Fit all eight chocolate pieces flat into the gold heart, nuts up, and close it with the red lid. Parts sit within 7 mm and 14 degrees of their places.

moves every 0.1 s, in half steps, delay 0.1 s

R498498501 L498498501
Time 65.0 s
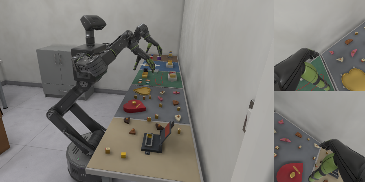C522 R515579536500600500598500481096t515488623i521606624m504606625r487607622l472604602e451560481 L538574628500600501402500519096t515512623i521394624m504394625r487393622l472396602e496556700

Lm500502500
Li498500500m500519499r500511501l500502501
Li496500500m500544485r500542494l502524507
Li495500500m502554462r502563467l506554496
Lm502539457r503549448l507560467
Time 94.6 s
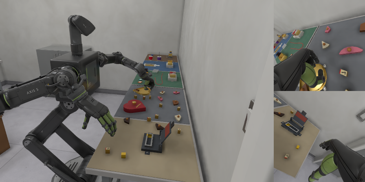C522 R467601401500600500599500484096t515488623i521606624m504606625r487607622l472604602e372577394 L534640598499600500420500439012t517472606i517434608m507456574r490459565l478461559e462586641

L600498429499566497500e554520466
L600498429499566497500
L600500429499568497500
L599500430499566497500
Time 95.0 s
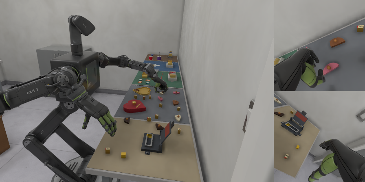C522 R467601401500600500599500483096t515488623i521606624m504606625r487607622l472604602e372577394 L555640582499600500401500485012t517472606i517434608m507456574r490460566l478461560e475592634

L593502432499562497500
L582510442499554497500
L565518454499544497500
L544518468498530499500
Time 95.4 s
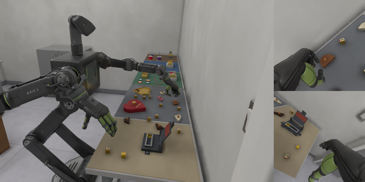C522 R468601401500600500599500483096t515488623i521606624m504606625r487607622l472604602e372577394 L575642568500600500404500529012t517472606i517434608m507456574r490460566l478461560e488596621

L527512482498518499500
L512506495
L503500499
L497500501501500498500
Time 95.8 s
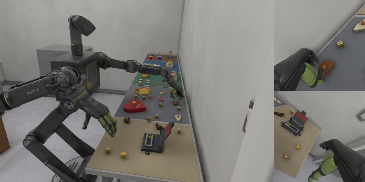C522 R468601401500600500599500484096t515488623i521606624m504606625r487607622l472604602e372577394 L580644565500600500408500540012t517472606i517434608m507456574r490460566l478461560e493597614

hold
L499498502500500500500
hold
L500500500
L497506496
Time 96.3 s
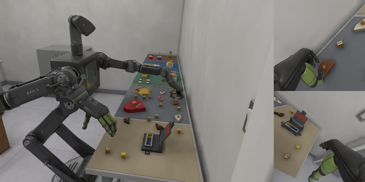C522 R468601401500600500599500483096t515488623i521606624m504606625r487607622l472604602e372577394 L580644565500600500408500540012t517472606i517434608m507456574r490460566l478461560e493597614

L495514493
L495516493
L494516495
L496514498
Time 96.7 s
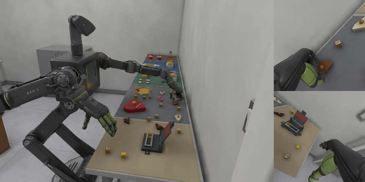C522 R468601401500600500599500483096t515488623i521606624m504606625r487607622l472604602e372577394 L579647563500600500408500540012t517472606i517434608m507456574r490460566l478461560e493598614

L498510499
L499504502
hold
hold
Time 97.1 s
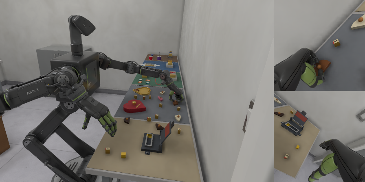C522 R468601401500600500599500484096t515488623i521606624m504606625r487607622l472604602e372577394 L579649563500600500408500540012t517472606i517434608m507456574r490460566l478461560e493599614

hold
hold
hold
L498498504
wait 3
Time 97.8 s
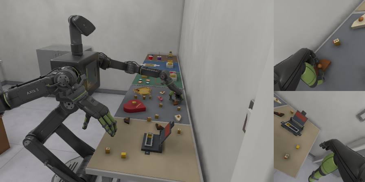C522 R468601401500600500599500484096t515488623i521606624m504606625r487607622l472604602e372577394 L579649563500600500408500540012t517472606i517434608m507456574r490460566l478461560e493599614

L498498499t500495500i500505500
L496500498
Li500505500
Li500505500
L500498500t500499500i501505500
